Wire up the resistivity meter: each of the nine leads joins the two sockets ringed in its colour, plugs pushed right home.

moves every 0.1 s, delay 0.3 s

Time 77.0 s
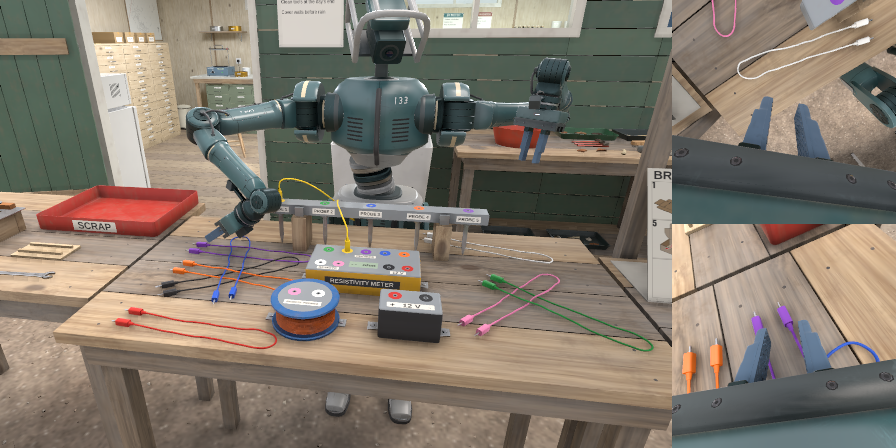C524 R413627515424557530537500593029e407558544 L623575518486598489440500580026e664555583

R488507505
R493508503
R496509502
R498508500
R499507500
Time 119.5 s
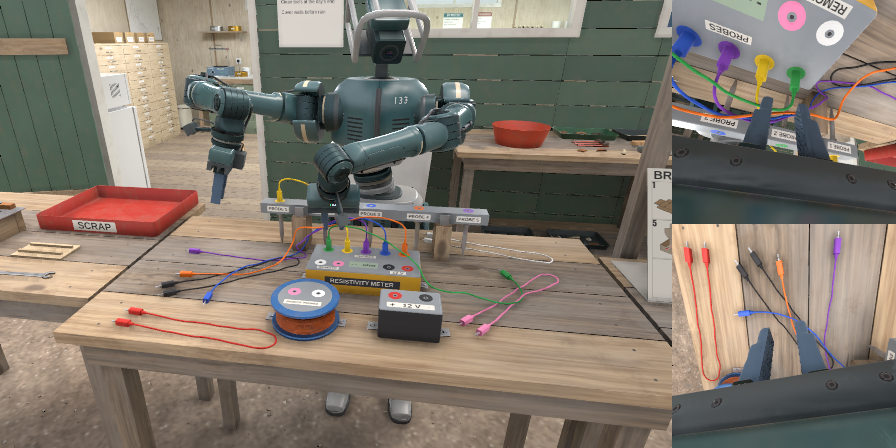C524 R431590476470595495483500599026e409537545 L500600479505587549401500511026e560545495

R498524486492464510500e490510516 L542482488489533507500
R499524485490465508500e489513519 L542486489490533508500
R499526485489465507500 L541488489491533509500
R500528485489465506500 L540490490493533510500
R501529485488466504500 L541491491494533511500
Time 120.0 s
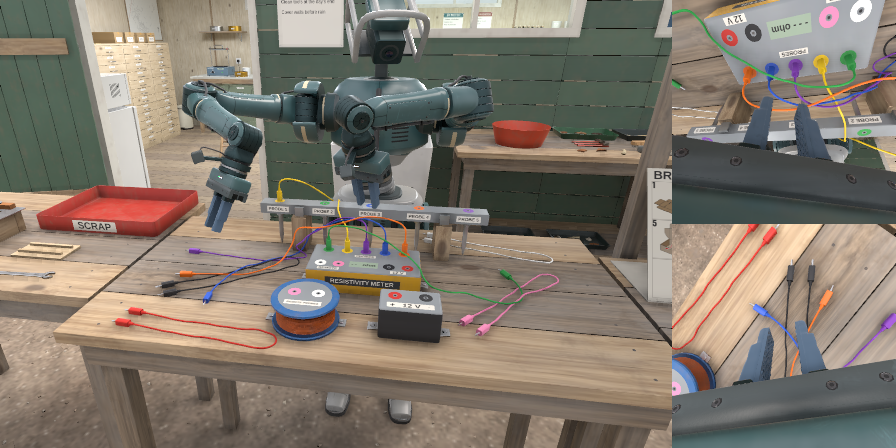C524 R429604468466585461425500566026e404543552 L522586472518596522424500565026e583531493

R501530486489471502500 L542491492495532512500
R500529488492479501500 L542492493497532512500
R500524491496488501500 L544493493498532512500
R500517494498496500500e502504494 L546493493500531512500
R500508498 L549492493501529511500
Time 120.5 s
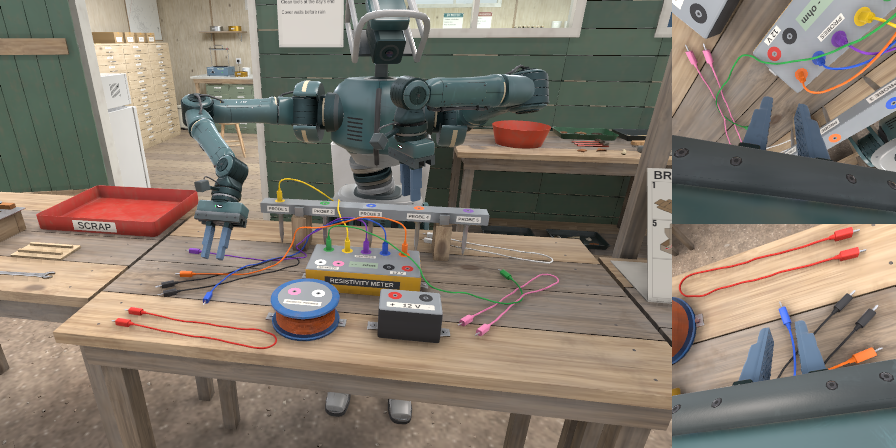C524 R429619461491573432401500513026e400552560 L544580467504600501475500597026e614531497

L551493494502525510500
L548494495502518506500
L542495495501510503500e522502518
L530496496e514499513
L519497498e508501507
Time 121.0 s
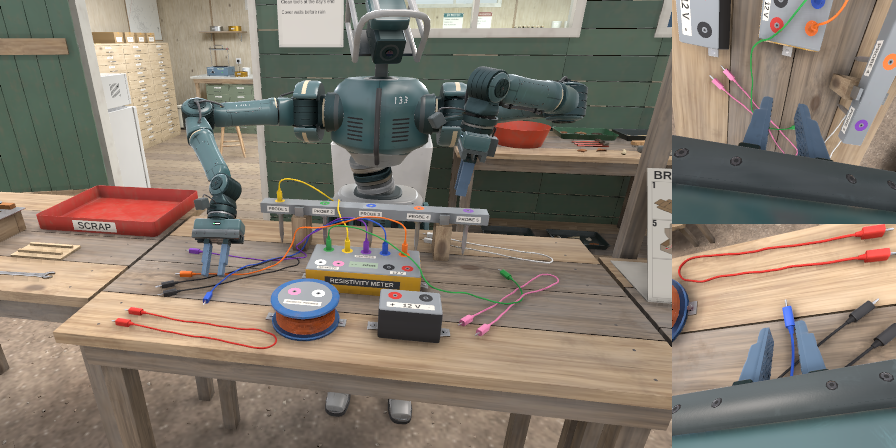C524 R429625459496571429400500506026e401553558 L570576463485599504526500597026e637539508

L509499499
hold
hold
hold
hold
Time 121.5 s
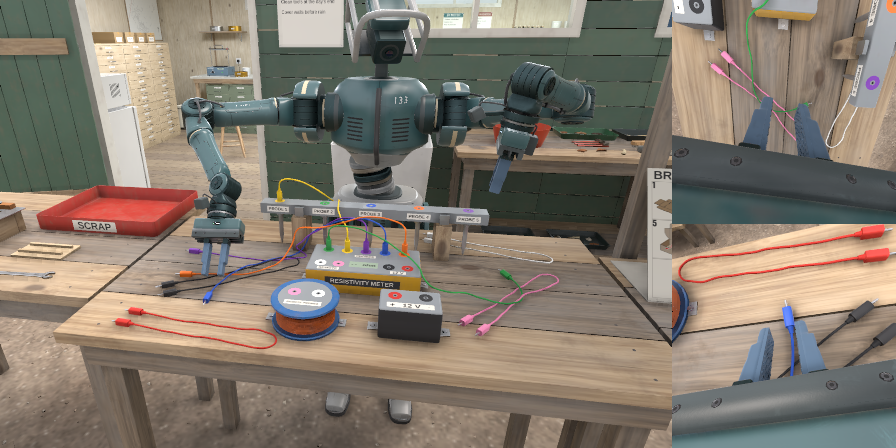C524 R429625459496571429400500506026e401553558 L582575462484599505531500595026e641539512

R498503496
R496506491
R496510487
R497511486
R498511487
R498509489
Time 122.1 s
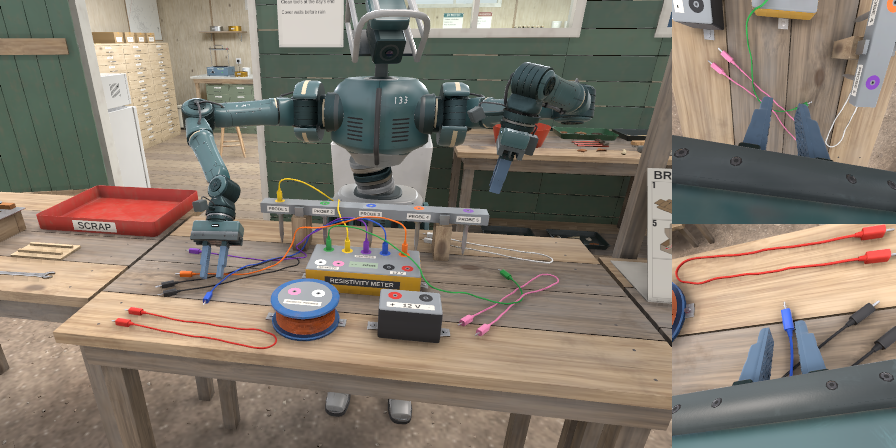C524 R428627456496571429400500506026e402554555 L582575462484599505531500595026e641539512

R499509493
R500508496
R499508499
R500506499
R500504499
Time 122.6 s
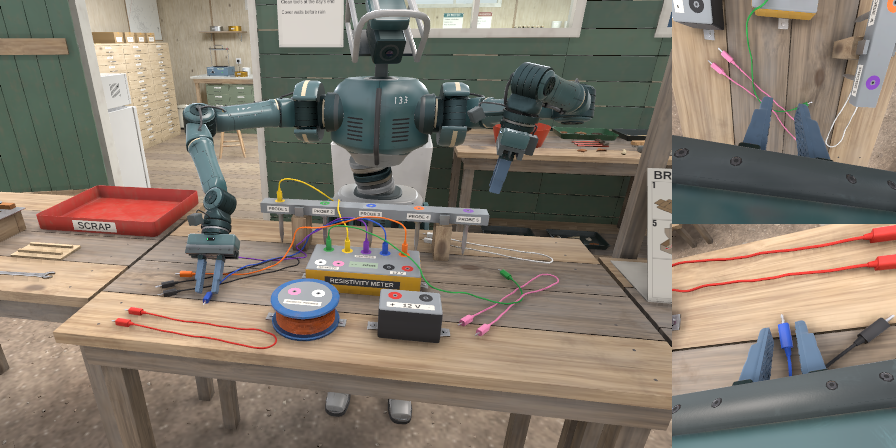C524 R427632450496571429400500506026e404557550 L582575462484599505531500595026e641539512

hold
hold
R500501500501500500474
hold
hold
